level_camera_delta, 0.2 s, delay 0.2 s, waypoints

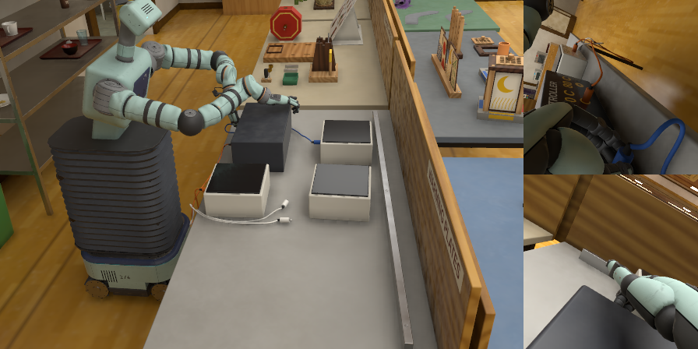R 52 843 1860, 29 92 26, 95 -24 -20, 0, tips 54 81 67, 19 67 88, 4 71 93. L -142 886 1878, 35 93 -4, 11 1 99, 9, tips 14 -28 104, 20 -50 106, 6 -49 105. Base. Camera 934, -3 51 86, 100 6 0

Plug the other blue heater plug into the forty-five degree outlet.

R500500500t500500500i500500500m500500500 L504500501500500500491t502472486i497515494m499515492 B499501500
